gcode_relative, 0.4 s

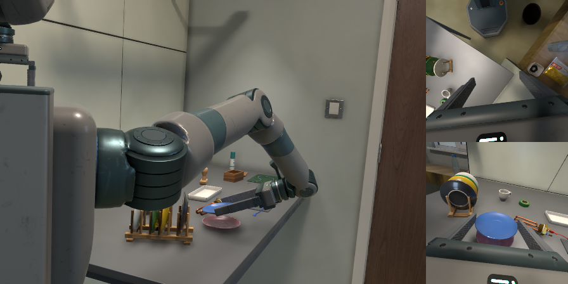R 600 -572 65, 45 81 -38, 87 -49 -2, 119. L 580 45 334, 0 0 -100, 0 100 0, 128. Camera -556 -123 427, 94 -33 -13, -32 -94 6

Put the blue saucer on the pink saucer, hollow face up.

T1 G91 G1 X-0.4 Y-1.8 Z-7.0 A1.3 B-0.7 C-0.8 S111.2
